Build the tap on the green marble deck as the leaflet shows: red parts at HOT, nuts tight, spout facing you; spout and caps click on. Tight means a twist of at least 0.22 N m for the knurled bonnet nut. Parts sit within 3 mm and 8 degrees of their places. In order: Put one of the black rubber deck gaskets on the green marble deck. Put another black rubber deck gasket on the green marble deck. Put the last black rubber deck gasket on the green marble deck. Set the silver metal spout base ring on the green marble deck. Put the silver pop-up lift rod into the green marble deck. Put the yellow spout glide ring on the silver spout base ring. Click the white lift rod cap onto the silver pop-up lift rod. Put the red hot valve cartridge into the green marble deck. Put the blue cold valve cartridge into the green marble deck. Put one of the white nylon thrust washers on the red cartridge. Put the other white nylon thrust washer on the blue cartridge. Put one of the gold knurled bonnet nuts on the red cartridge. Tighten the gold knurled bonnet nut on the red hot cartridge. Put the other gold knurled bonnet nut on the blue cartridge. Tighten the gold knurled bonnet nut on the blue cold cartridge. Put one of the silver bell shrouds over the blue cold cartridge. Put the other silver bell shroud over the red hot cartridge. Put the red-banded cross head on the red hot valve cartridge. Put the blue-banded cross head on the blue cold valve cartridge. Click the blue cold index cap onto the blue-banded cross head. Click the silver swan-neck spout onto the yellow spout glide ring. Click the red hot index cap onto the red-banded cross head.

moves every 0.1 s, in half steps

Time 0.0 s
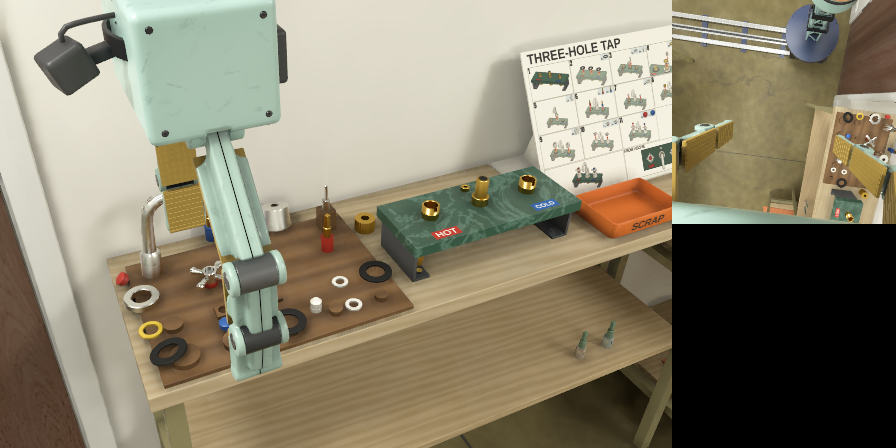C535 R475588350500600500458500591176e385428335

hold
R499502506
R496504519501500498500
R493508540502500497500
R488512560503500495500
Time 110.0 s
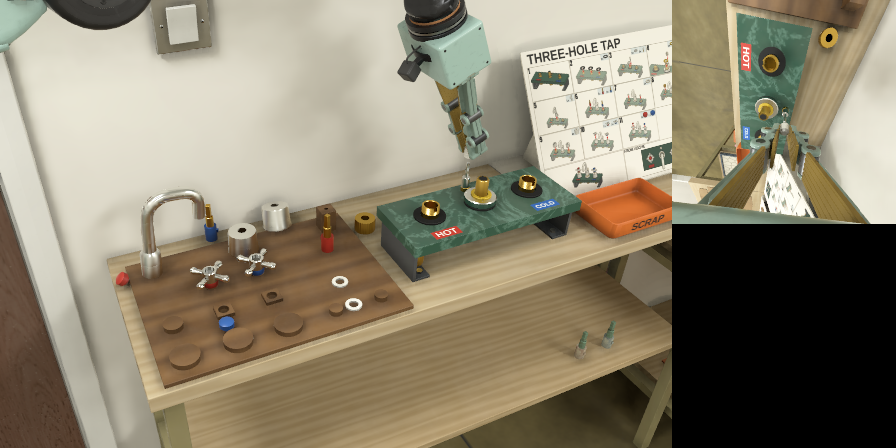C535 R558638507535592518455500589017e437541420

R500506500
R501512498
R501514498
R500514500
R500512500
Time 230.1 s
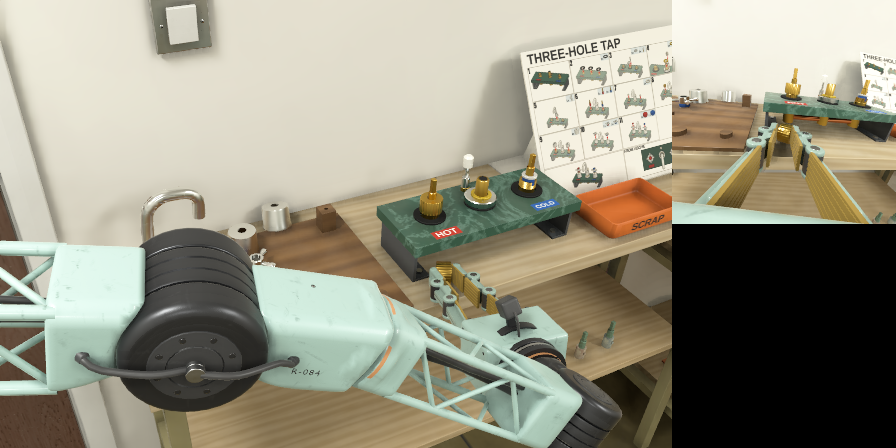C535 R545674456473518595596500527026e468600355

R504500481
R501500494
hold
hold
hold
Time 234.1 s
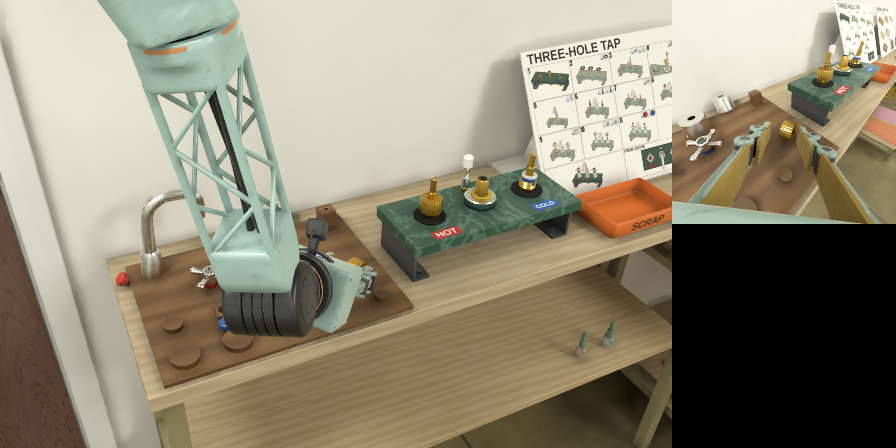C535 R503668456525553581592513463052e451510377

R499480481498486499500
R504482489497474498500
R512490495496462495500
R516496500494454494500
R518498501494450494500
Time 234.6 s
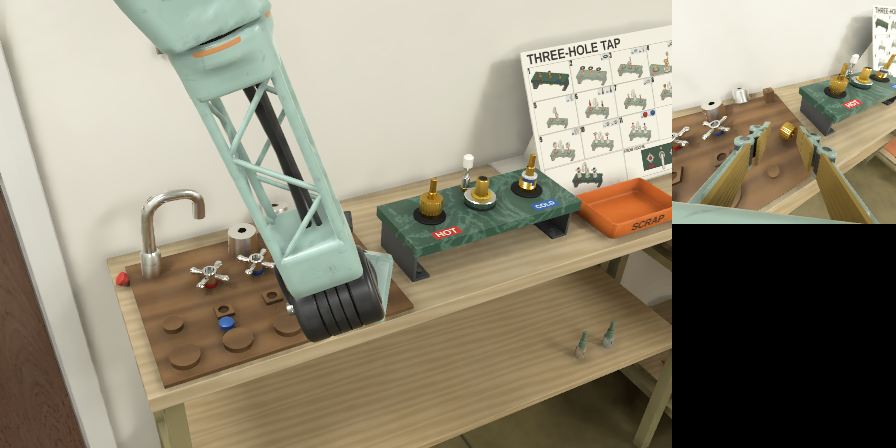C535 R505665455503556583599508491052e454510369

R519498504494450494500
R520500502494450494500
R520498502495452492500
R517500503495452492500
R516500505497454494500
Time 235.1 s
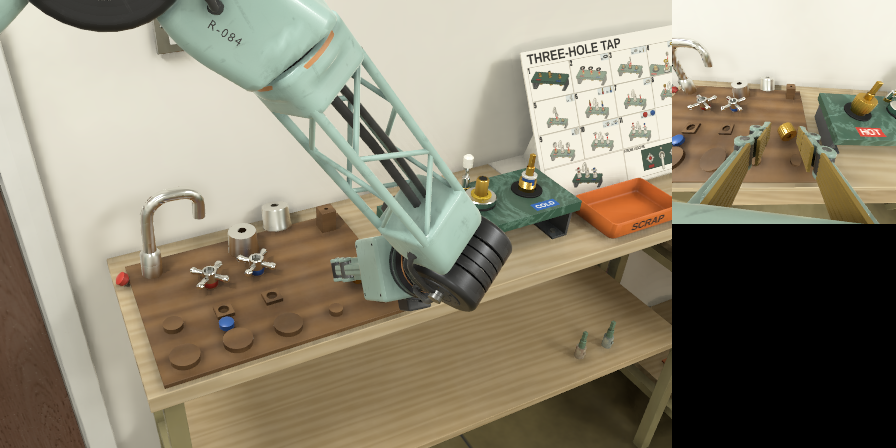C535 R510664455470562572593503537052e459523369

R518500506497454494500
R517500503495454492500
R516500505495454492500
R512504507497460494500
R507508509498466496500
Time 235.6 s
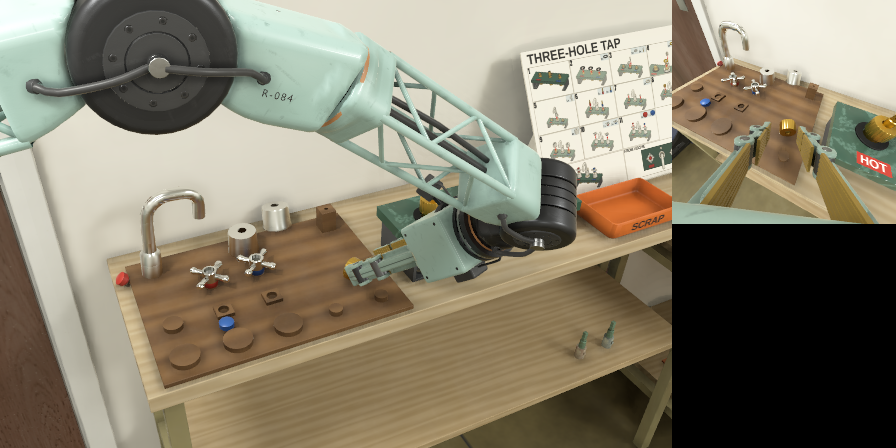C535 R515664456448568551571501571052e462545376

R499510509501480498500
R497510510503492499500
hold
hold
R499500502502500501500
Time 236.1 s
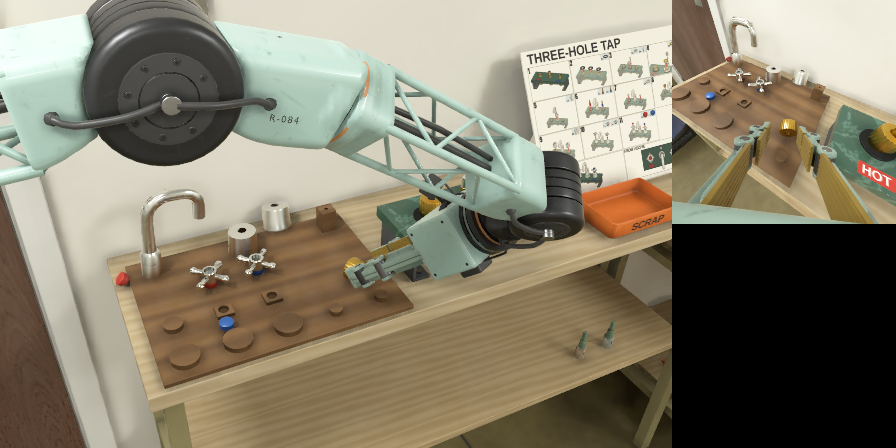C535 R514666457445568548566500575052e462554379

hold
hold
R499500502
R501502503
R501504505500498500500
R502504508
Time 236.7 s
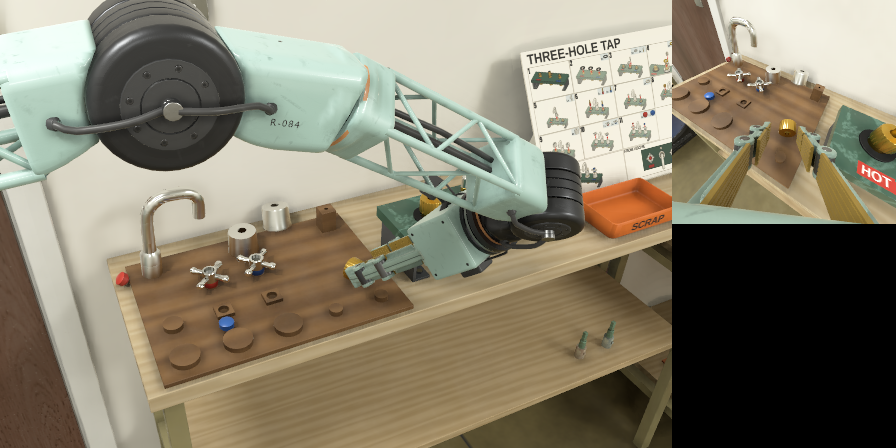C535 R514666457444568548565500576052e462556379

R501506510500498500500
R501506510
R496512514
R487518518
R483524518
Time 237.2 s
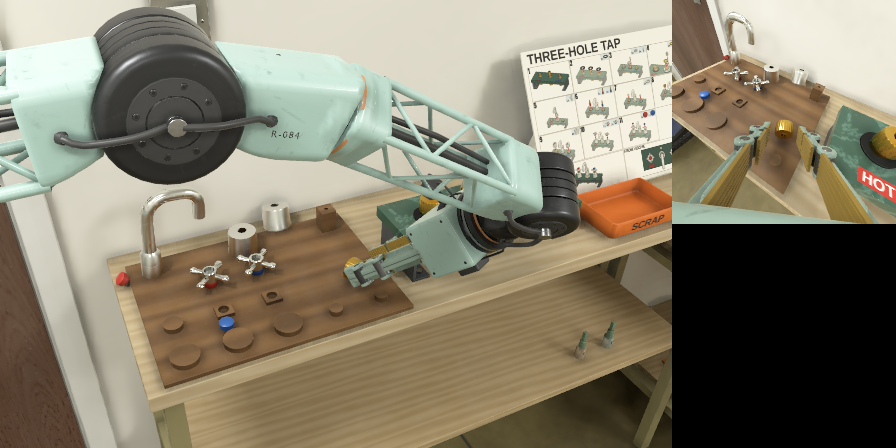C535 R514668460444568547564500577052e462560382

R485522514
R488516509
R494508506
R498502503
hold
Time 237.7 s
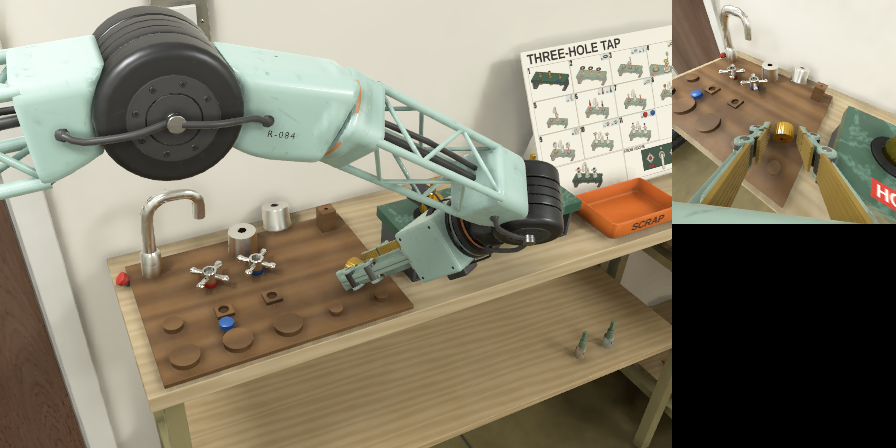C535 R511673463444568547564500576052e461560384

R500500500500498500500
R500500500500498500474
hold
hold
hold
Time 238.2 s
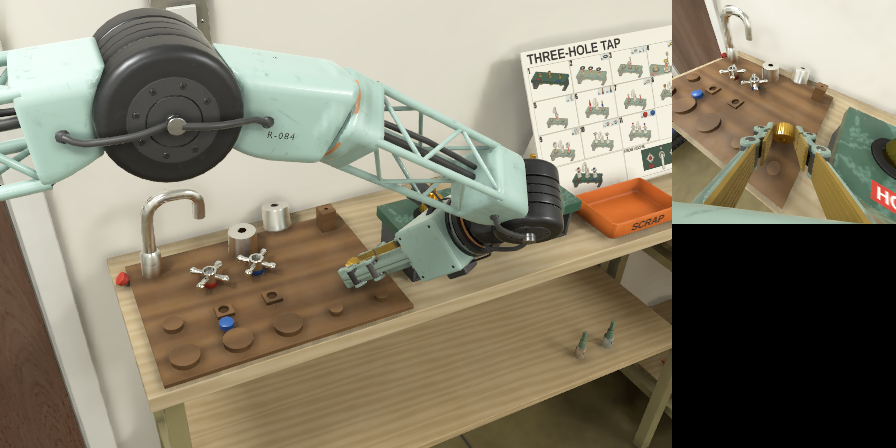C535 R510672463444568547564500577038e461561384

hold
hold
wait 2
R499496497
R498490496
R498474496501500498500
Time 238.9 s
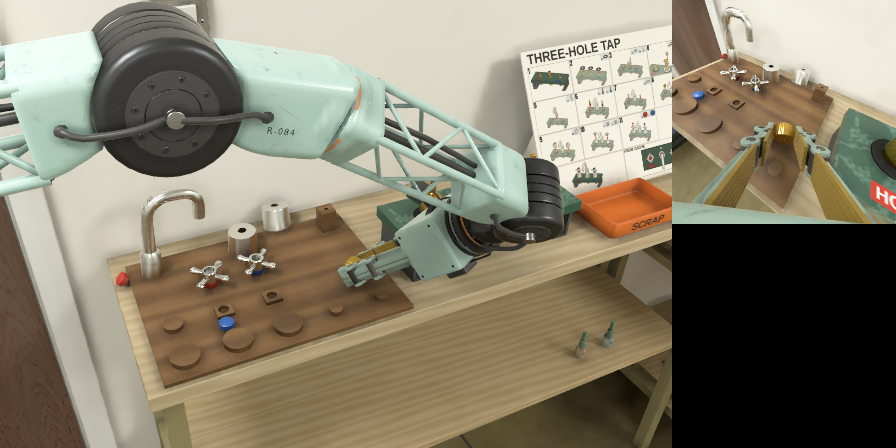C535 R510672463443568547564500577038e461559384

R498460496504496493500
R505438499508488482500
R513424505513480470500
R525414512516470456500
R537414520520464447500
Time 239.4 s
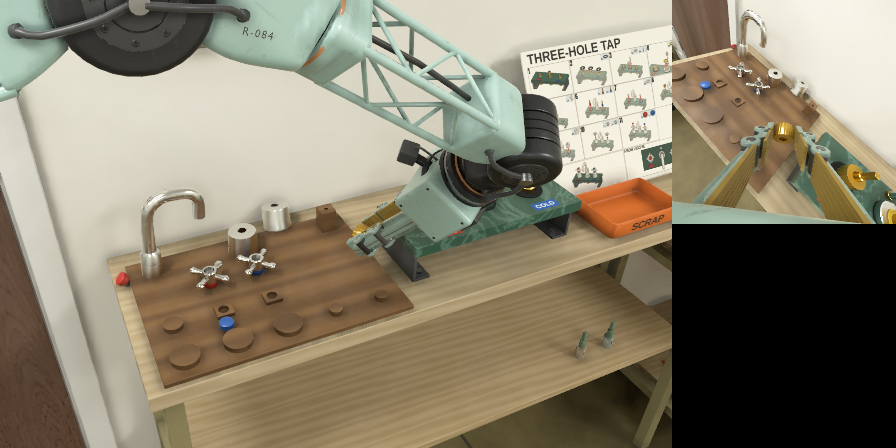C535 R513655464452573548551478583038e458537383

R553418529518462441500
R566428534519464439500
R573438538518464438500
R579444539518464438500
R584448542513466438500
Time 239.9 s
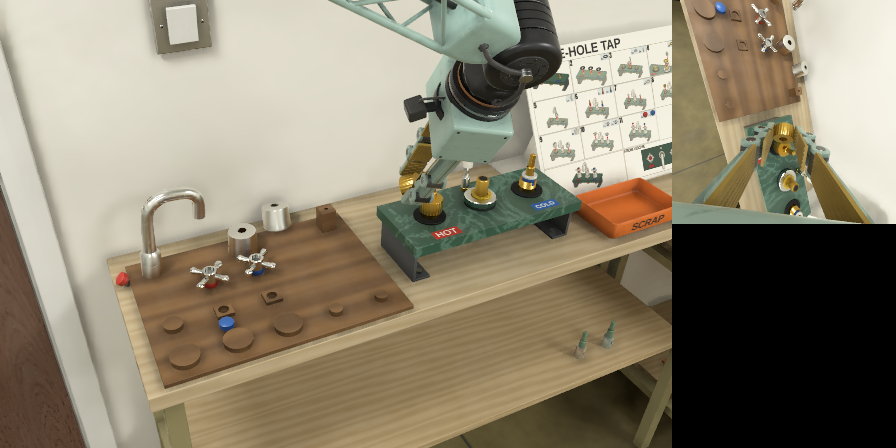C535 R532635474480585550492448585038e451519386

R585454545510466439500
R588464547508466440500
R593478548508468440500
R595492551507468441500
R596496554504470442500
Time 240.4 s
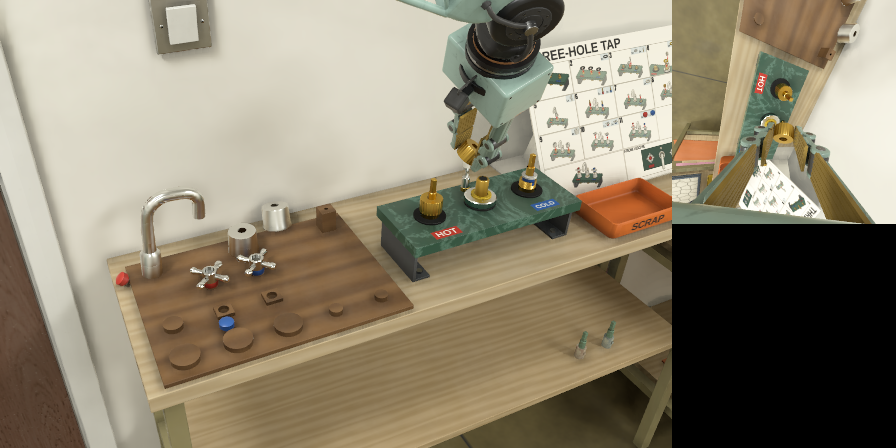C535 R556628487507585552440462570038e449521391

R598502555504472442500
R595504556503474444500
R591512554504478446500
R582520553504484454500
R567526548507490465500
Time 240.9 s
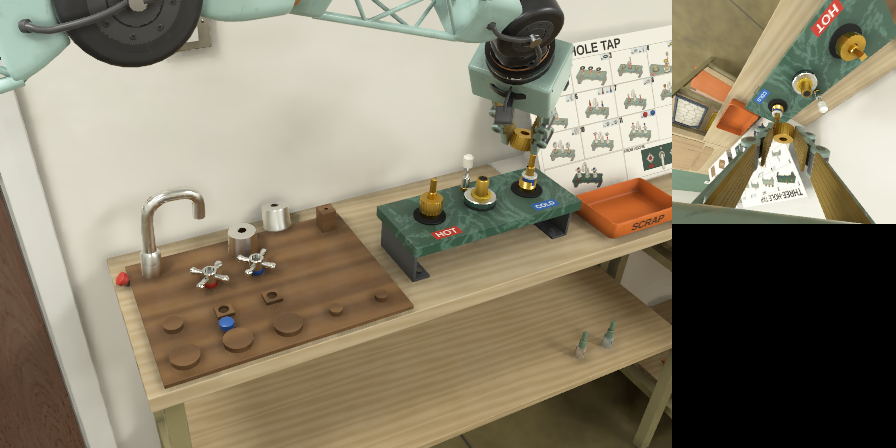C535 R579631500529578556415494553038e452541397

R548526537505494475500
R528522523506498485500
R515516511
R505508503504502498500
hold
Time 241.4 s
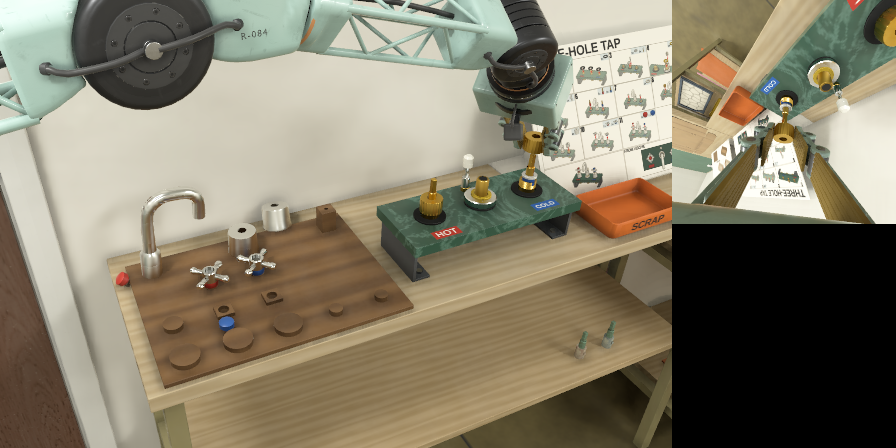C535 R584635504534573559414500551038e453551399

hold
hold
hold
hold
R500502500
R501506498
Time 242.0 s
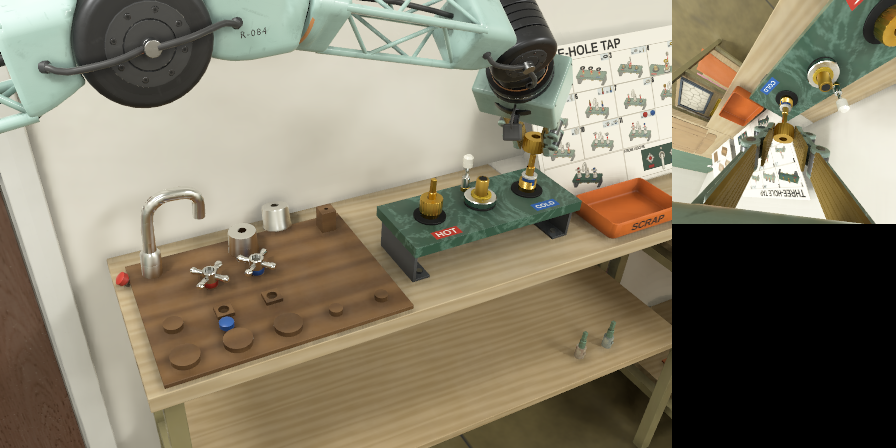C535 R584635504535573558414500551038e453551399

R501514498
R503520499
R502530501
R500534500501500498500
R500528500
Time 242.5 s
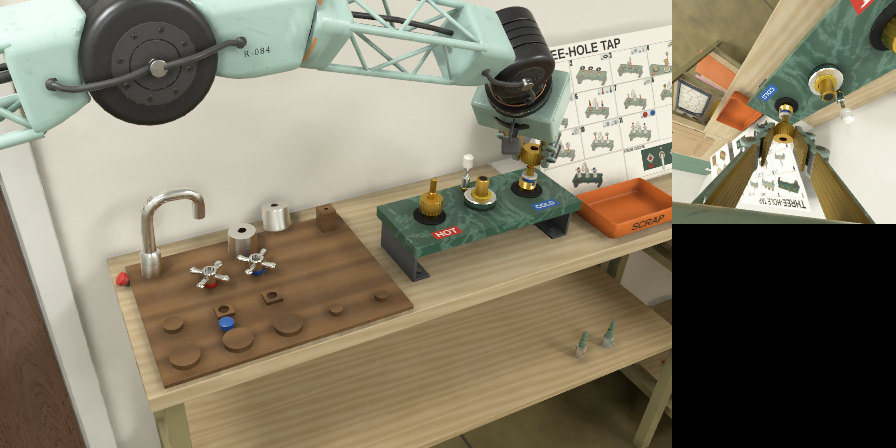C535 R584642504535573559414500551038e453555399

R500522500
R500524500
R500532500
R500528500
R500520500
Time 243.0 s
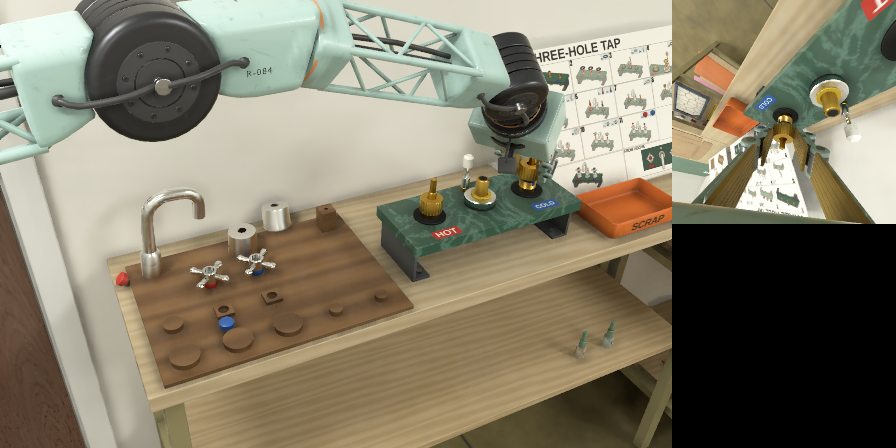C535 R584649504535573559414500551038e454560400

R500516500
R500516500
R500514500
R498508499
hold
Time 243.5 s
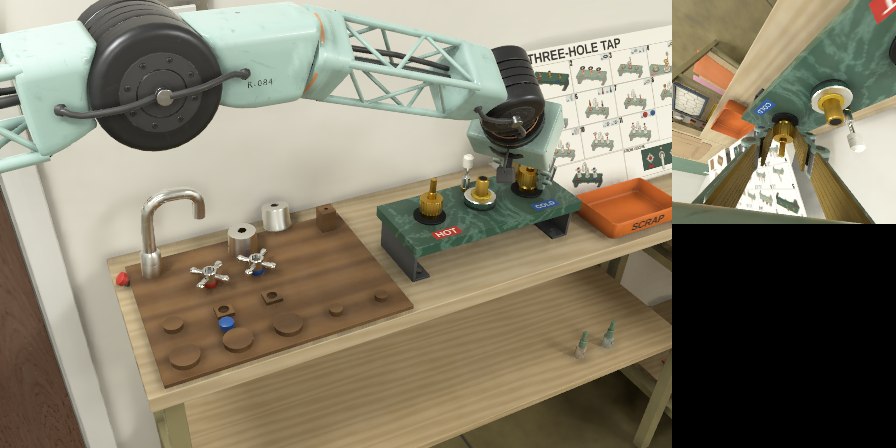C535 R584652504535572559414500551038e454562400

R498504499
hold
hold
R497506501499516502500
R497506501499532502500
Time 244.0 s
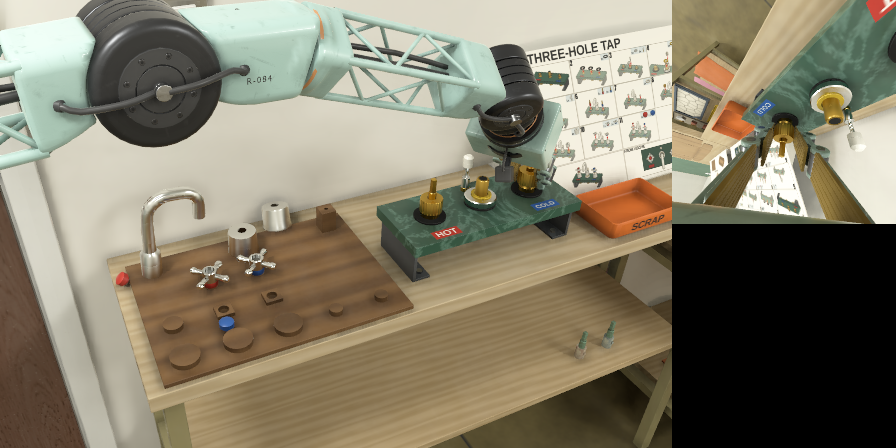C535 R584652504538573558416500555038e453559401

R495506501497538501500
R494506503498532503500
R494504503501526505500
R496504502503522506500
R497504501502522504500
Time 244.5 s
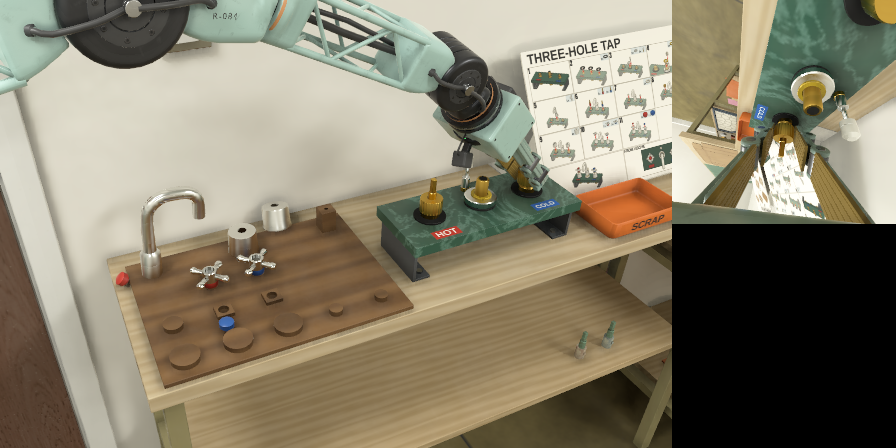C535 R583652505555573541438501579038e445546410

R497506501502524504500
R496506502503524502500
R496506502502522504500
R495506504502526504500
R496506502502530504500
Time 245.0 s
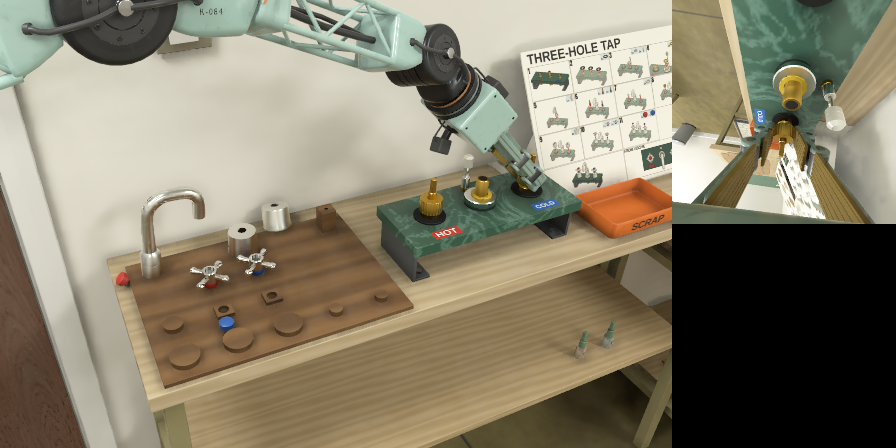C535 R583652506563573526461502592038e440549418

R498506503503532502500
R498506503503532502500
R498504503504524500500
R499504502504510500500
hold
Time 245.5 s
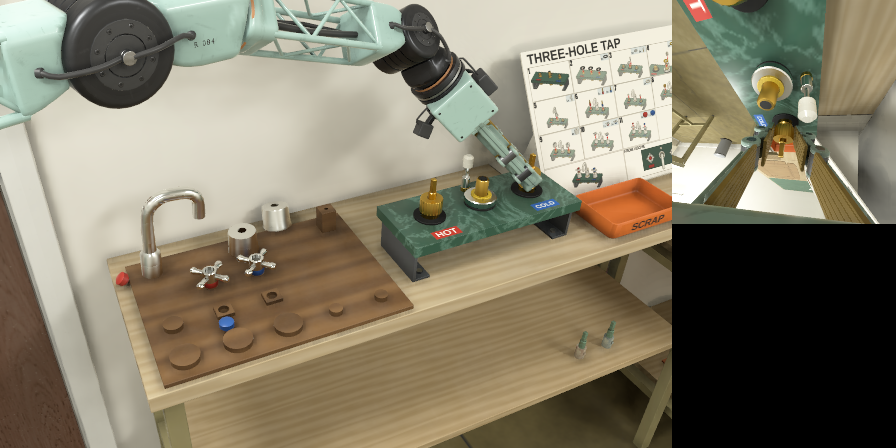C535 R582652507568573509485502599037e436564426

hold
R503504499501502503510
R503504499500502500505
hold
hold
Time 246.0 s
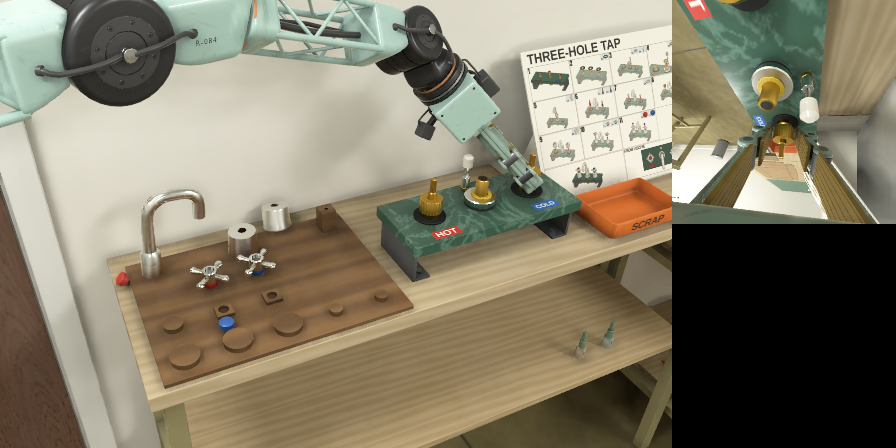C535 R582653507567574511484500599043e437563425

hold
R498500499501494498500
R497504498500484496500
R494502494500476496500
R491504492502472497500
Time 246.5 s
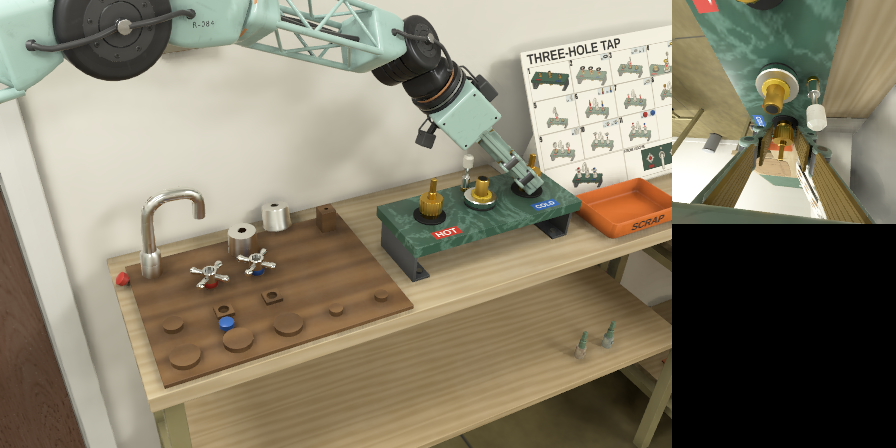C535 R582653506568571517475501597042e437553423

R492502490503480499500
R496500491502490501500
R508502498
R521500503
R532500509
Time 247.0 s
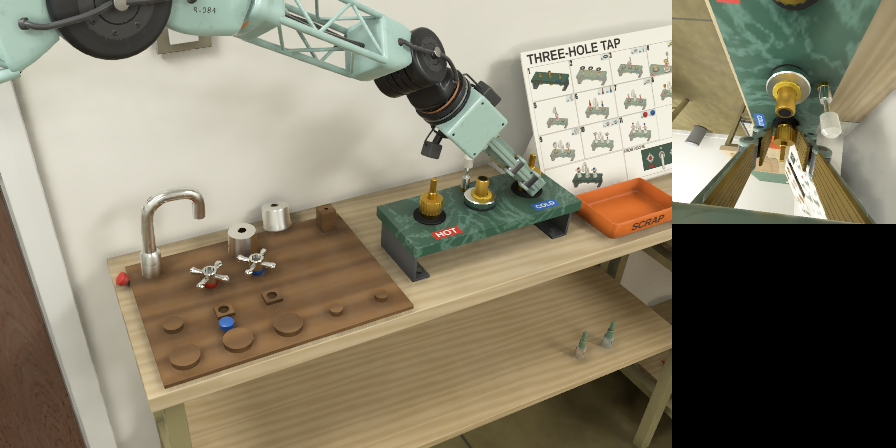C535 R582653505567570524466500594043e440549419

R535500511
R525502512
R511502513
R492500509
R478502501
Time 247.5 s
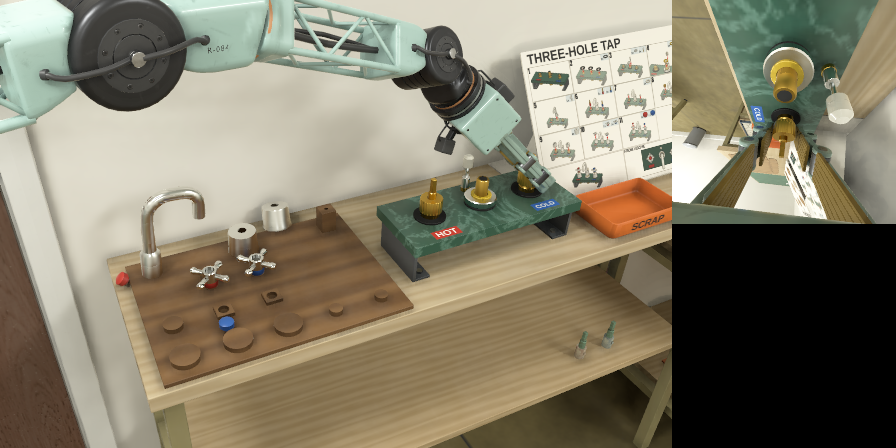C535 R587654508566571524466500594042e441561420

R470498492
R465498489
R472498488
R488498486
R508500491
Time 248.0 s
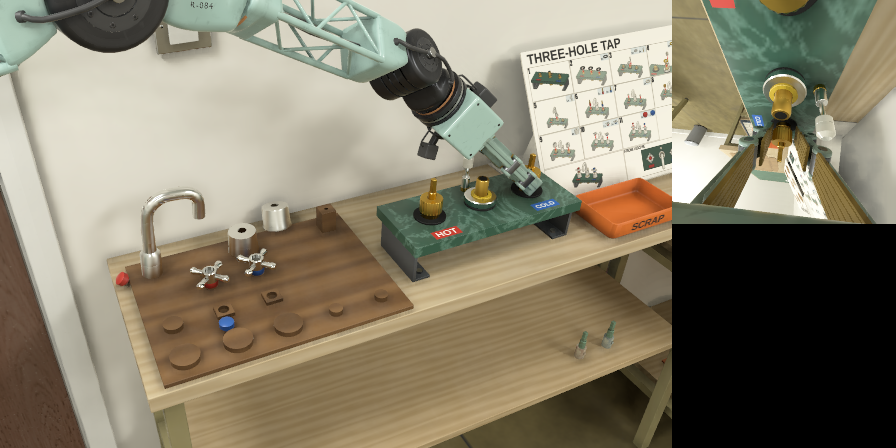C535 R581654506567570525465500594043e439546419

R523500500
R532502509
R533502510
R525500512
R510502515
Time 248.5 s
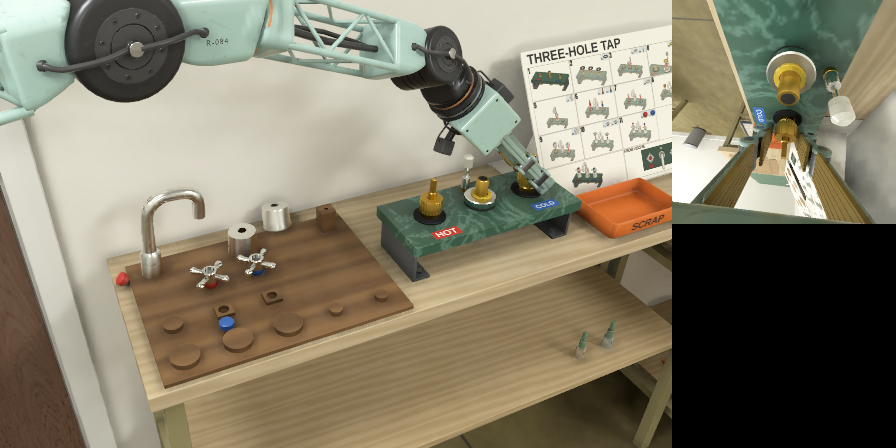C535 R587654507565572524466500594042e441561419

R492498509
R479500500
R470498492
R464498490
R471498490
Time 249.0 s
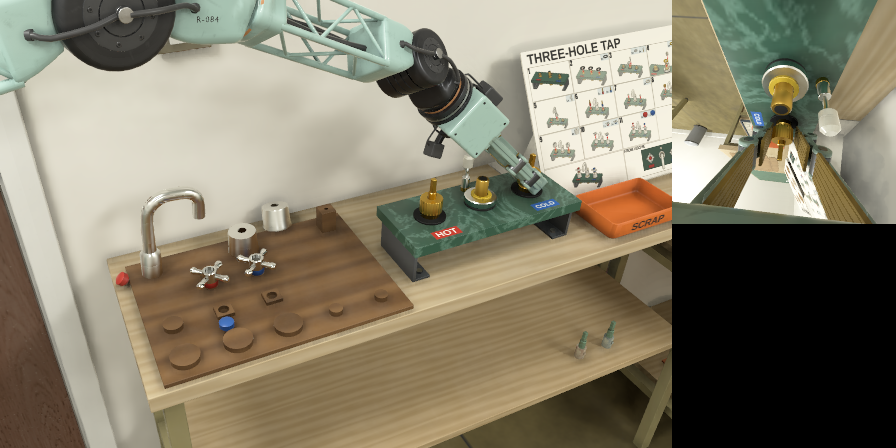C535 R584654507567570524466500594043e439549420

R487498490
R497500494
hold
hold
hold
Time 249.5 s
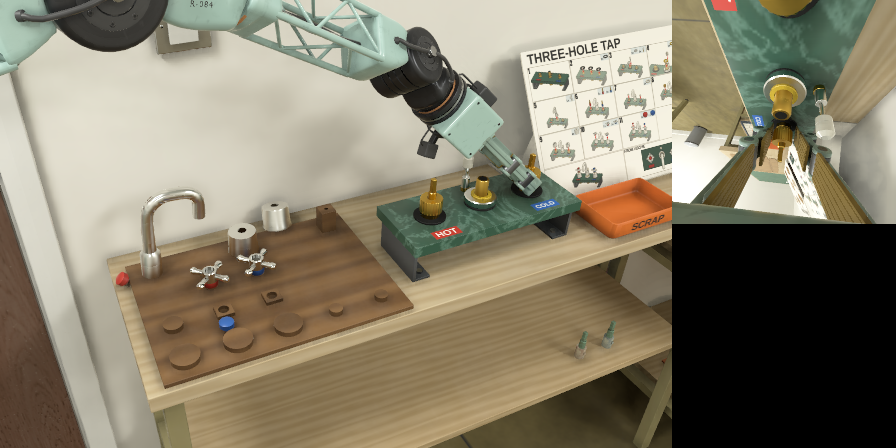C535 R581653506567570524466500594042e439546419

hold
hold
R500500496
R504500493
R516500500
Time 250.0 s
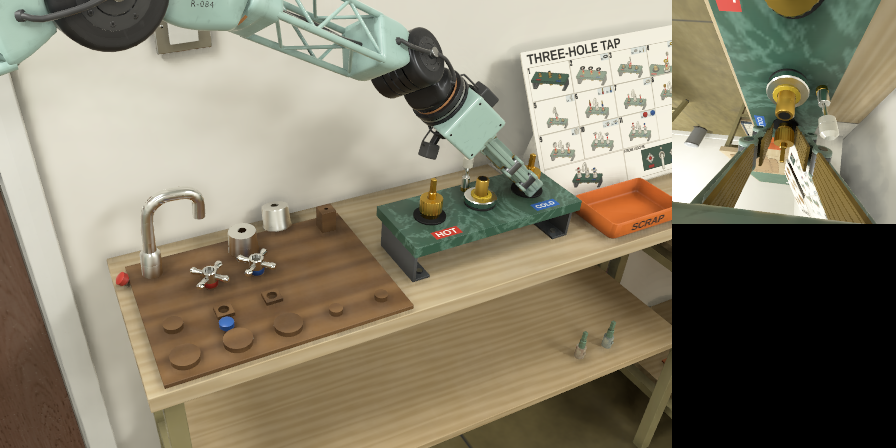C535 R581653505566571524466500594043e439546419

R528500507
R536502510
R535500511
R522500513
R504500514
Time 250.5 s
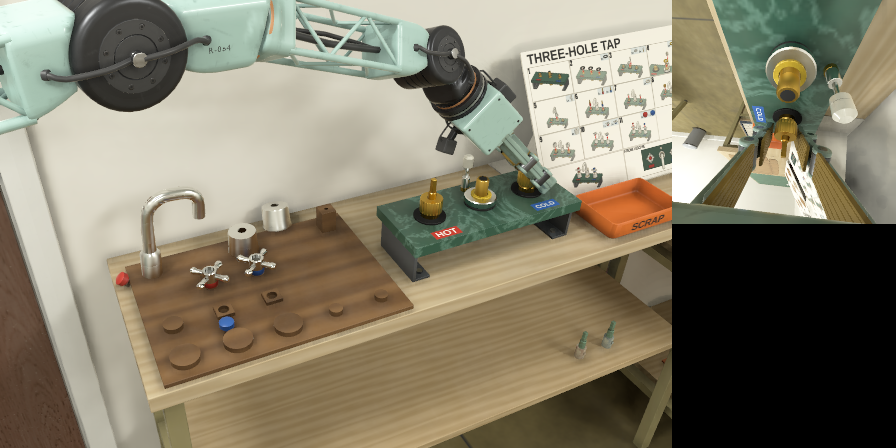C535 R588654508565572524466500594042e441562419

R485500505
R474500496
R465498489
R465498489
R480500486
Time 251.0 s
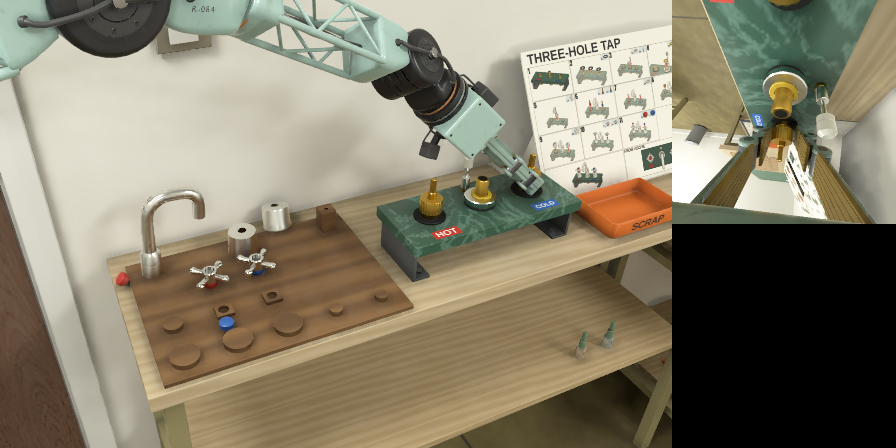C535 R581654506567570525465500594043e439548420

R496500486
R516500493
R528500503
R535502511
R534500513
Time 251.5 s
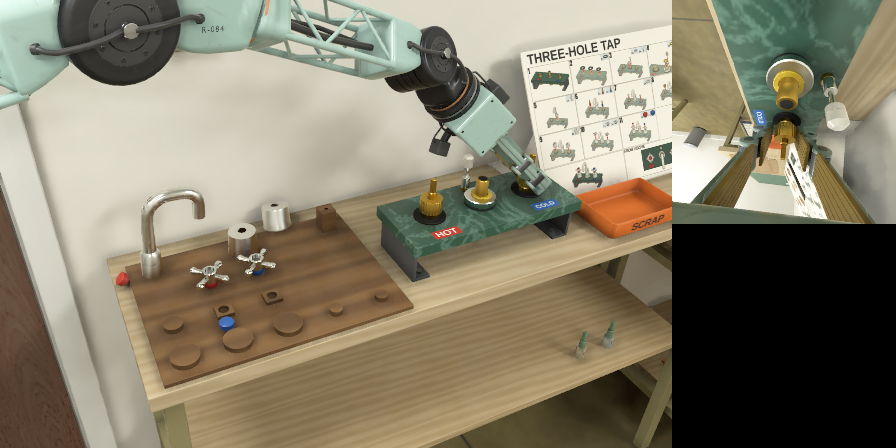C535 R586653507566572524466500594042e440555419

R522500513
R504502514
R485500505
R474498496
R465498489
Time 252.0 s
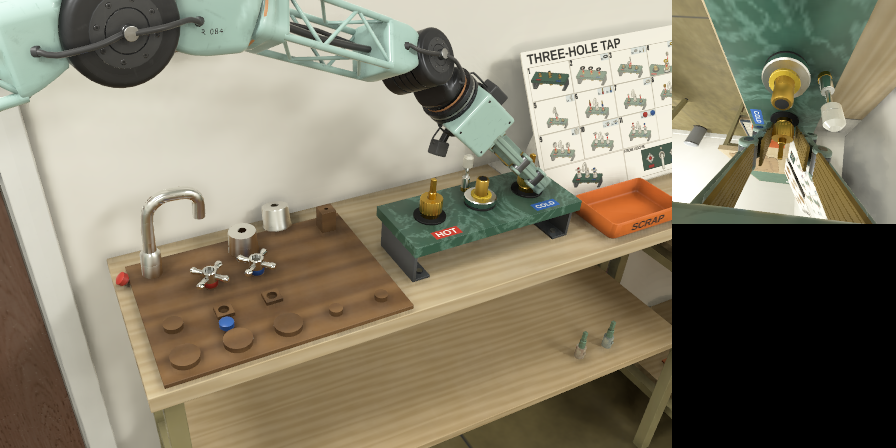C535 R585654508567570524466500594043e440556420

R465498489
R479500485
R496500486
R516500493
R528500503
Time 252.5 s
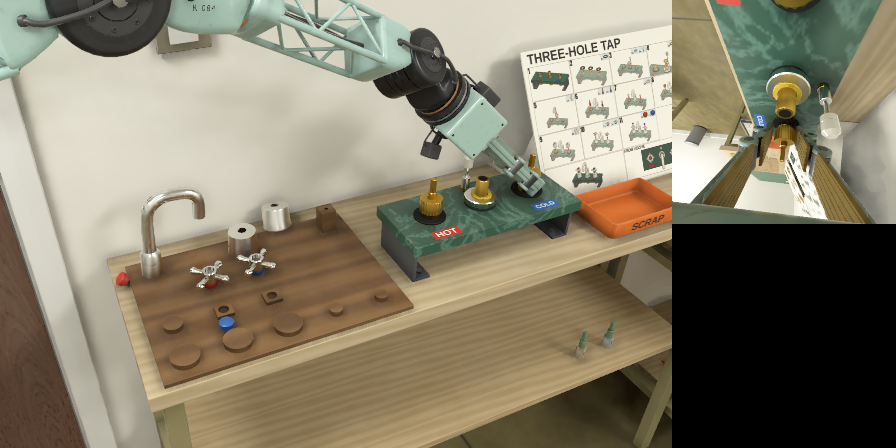C535 R583653506567570524465500594043e439547419

R535502511
R534502513
R520500514
R504500514
R485498505
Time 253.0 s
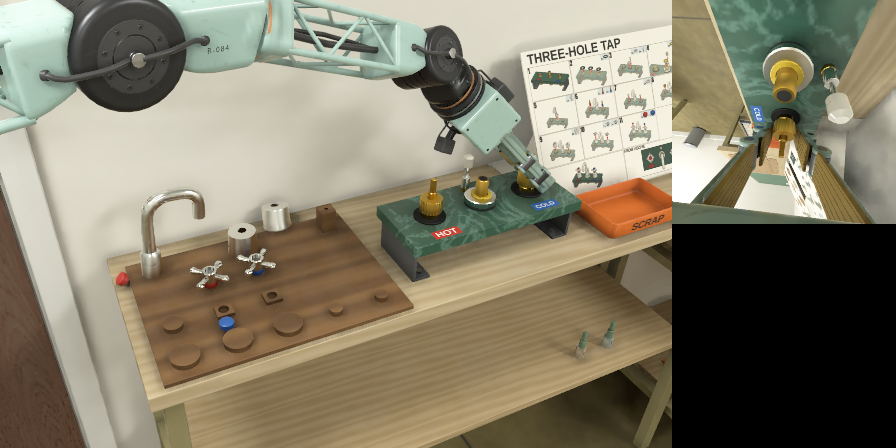C535 R587654508566571524466500594042e441562419

R475500495
R467500490
R466498487
R479500485
R496500486
